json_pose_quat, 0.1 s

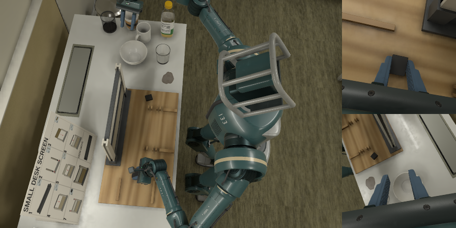R 545 -428 319, 11 51 -85, 97 -23 -1, 38. L 446 192 25, 49 -1 -87, -2 -100 0, 29. Base. Camera 317 510 1443, -1 -41 -91, -100 -8 4
{"right": {"position": [0.545, -0.428, 0.319], "rotation": [0.173, -0.756, -0.595, -0.212], "gripper": 0.038}, "left": {"position": [0.446, 0.192, 0.025], "rotation": [0.003, 0.967, -0.008, 0.254], "gripper": 0.029}, "base": [0.000, 0.000, 0.000]}

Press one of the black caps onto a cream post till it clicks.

{"left": {"position": [0.446, 0.192, 0.032], "rotation": [0.003, 0.967, -0.008, 0.255], "gripper": 0.000}}
